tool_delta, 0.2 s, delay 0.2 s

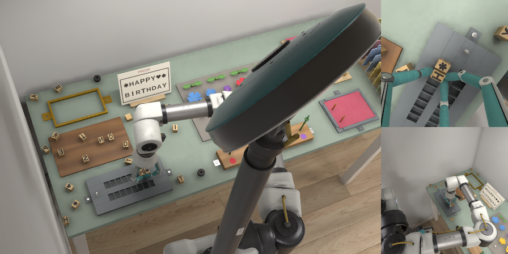R 13 1544 703, -2 100 2, 38 3 -93, 16, tips 0 -30 201, 6 3 199, -6 3 199. Base. Camera 1572, 10 86 50, 99 -11 0

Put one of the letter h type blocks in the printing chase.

R500500500500500500509t500493500i503502500m497502499
